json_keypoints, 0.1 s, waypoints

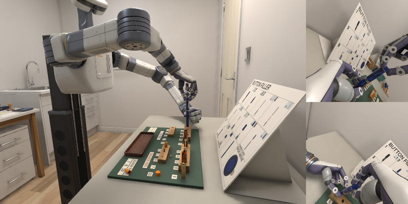R 542 33 977, 2 -3 -100, 99 17 1, 7, tips 12 36 124, 24 57 125, 6 58 125, -10 43 56, -22 41 51. L 545 35 887, -40 -92 0, -92 40 0, 9, tips 16 -36 125, 24 -59 125, 6 -60 125, -10 -43 56, -22 -41 51. Base. Camera 570 -825 1121, -22 96 -18, 97 22 -3
{"right": {"points": [539.9, 36.1, 1097.3, 528.7, 30.3, 977.2, 555.1, 34.9, 977.5], "thumb": [12.4, 36.0, 124.0], "index": [24.1, 57.3, 125.2], "middle": [5.9, 58.2, 125.3], "ring": [-10.2, 43.4, 55.7], "little": [-21.9, 41.4, 50.9]}, "left": {"points": [593.1, 145.6, 886.7, 532.3, 41.2, 886.6, 558.6, 29.8, 886.6], "thumb": [15.9, -35.6, 124.7], "index": [24.5, -58.9, 125.4], "middle": [6.2, -59.6, 125.2], "ring": [-10.2, -42.9, 55.5], "little": [-21.9, -41.5, 50.8]}, "base": [0.0, 0.0, 0.000]}

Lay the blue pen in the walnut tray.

{"right": {"points": [539.0, 37.4, 1097.6, 530.9, 33.1, 977.5, 550.9, 34.2, 977.8], "thumb": [20.7, 51.0, 119.0], "index": [22.8, 51.9, 123.0], "middle": [5.6, 49.7, 121.3], "ring": [-10.3, 43.7, 55.4], "little": [-21.4, 41.0, 51.4]}, "left": {"points": [592.7, 146.3, 887.1, 536.3, 39.9, 886.9, 554.7, 32.0, 886.9], "thumb": [20.5, -58.2, 115.6], "index": [21.5, -46.3, 120.2], "middle": [5.8, -49.2, 120.1], "ring": [-9.6, -41.6, 56.8], "little": [-20.8, -39.7, 52.4]}, "base": [0.0, 0.3, 0.000]}
